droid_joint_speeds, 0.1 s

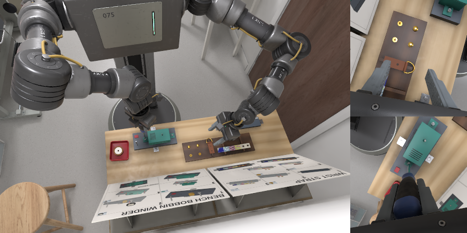R joints 111 -3 -121 119 -52 4 -102, 382 -26 174, 0 0 -100, 76 64 0, 29. L joints 67 55 -82 108 -64 0 -130, 461 266 93, 2 -42 -91, -100 -3 0, 60. Torso joints 771. Base. Camera 753 -26 1002, -41 15 -90, 24 97 5

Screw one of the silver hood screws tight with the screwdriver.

[0.02, -0.02, -0.05, -0.01, 0.07, 0.01, -1.49, 0.99, 0.00, -0.01, 0.00, -0.01, 0.00, 0.00, 0.00, 0.46, 0.001, 0.000, 0.000, 0.00]
